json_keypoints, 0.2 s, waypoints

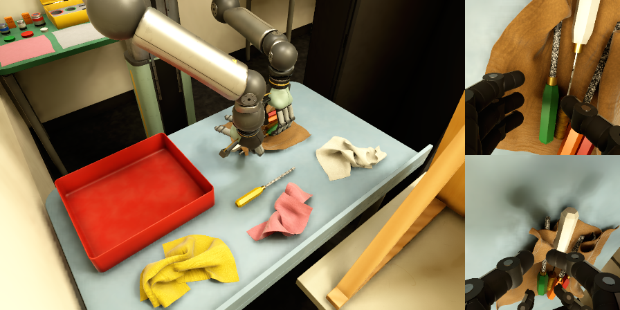R 435 2 63, -39 31 -87, -92 -23 33, 11, tips 0 -17 143, 23 100 131, 0 11 144, -23 101 131. L 403 132 55, 0 -7 -100, -99 -12 1, 36, tips 0 28 145, 23 -26 147, 0 -26 146, -23 -26 146. Base. Camera 974 -440 714, -58 41 -70, 60 80 -2
{"right": {"points": [481.6, -34.9, 167.7, 449.3, 6.1, 58.5, 421.1, -1.1, 68.5], "thumb": [0.0, -17.4, 143.3], "index": [23.0, 99.7, 131.2], "middle": [0.0, 11.0, 144.3], "ring": [-23.0, 100.9, 130.8]}, "left": {"points": [403.2, 140.7, 175.1, 375.6, 128.7, 55.6, 431.0, 135.6, 55.1], "thumb": [0.0, 27.6, 144.7], "index": [23.0, -25.9, 146.6], "middle": [0.0, -25.9, 146.3], "ring": [-23.0, -26.0, 146.5]}, "base": [0.0, 0.0, 0.000]}

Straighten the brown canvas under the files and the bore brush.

{"right": {"points": [483.8, -33.0, 166.0, 454.8, 9.5, 55.5, 416.0, -0.9, 70.0], "thumb": [0.0, -21.2, 144.7], "index": [23.0, 102.5, 128.5], "middle": [0.0, 19.5, 146.9], "ring": [-23.0, 102.9, 128.9]}, "left": {"points": [402.9, 140.0, 175.0, 375.0, 128.7, 55.4, 431.4, 135.7, 55.1], "thumb": [0.0, 28.2, 144.8], "index": [23.0, -25.7, 146.1], "middle": [0.0, -26.4, 146.4], "ring": [-23.0, -26.5, 146.6]}}
